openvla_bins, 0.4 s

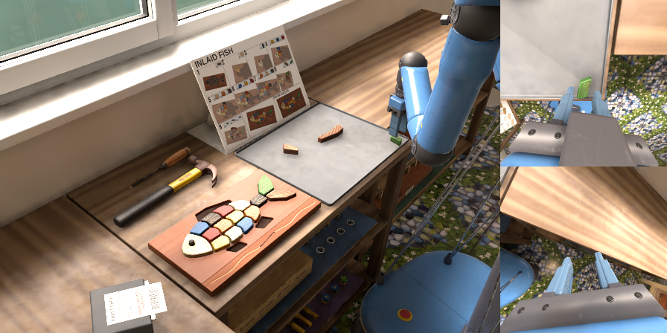R 659 -364 1653, -20 44 87, 17 -86 48, 42. L 469 -116 1564, -1 81 59, 79 -35 50, 35. Base. Camera 876, 1 -81 -59

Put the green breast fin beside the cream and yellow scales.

128 128 128 128 128 128 113 128 129 129 128 128 128 95 128 128 128
